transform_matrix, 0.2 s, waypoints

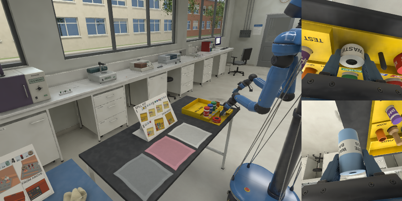R 442 -276 190, 61 0 -79, 1 100 0, 51. L 459 -30 35, 43 0 -90, 2 100 0, 50. Base. Camera -23 1557 832, 62 -68 -39, -75 -66 -3
right matrix: -0.789 0.005 0.615 0.442 0.004 1.000 -0.004 -0.276 -0.615 -0.001 -0.789 0.190; gripper: 0.051
left matrix: -0.900 0.019 0.435 0.459 0.019 1.000 -0.004 -0.030 -0.435 0.004 -0.900 0.035; gripper: 0.050
base: 0.000 0.000 0.000

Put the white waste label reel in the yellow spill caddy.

right matrix: -0.788 0.005 0.615 0.442 0.004 1.000 -0.004 -0.276 -0.615 -0.001 -0.788 0.191; gripper: 0.044
left matrix: -0.900 0.018 0.434 0.459 0.018 1.000 -0.004 -0.030 -0.434 0.004 -0.901 0.030; gripper: 0.044
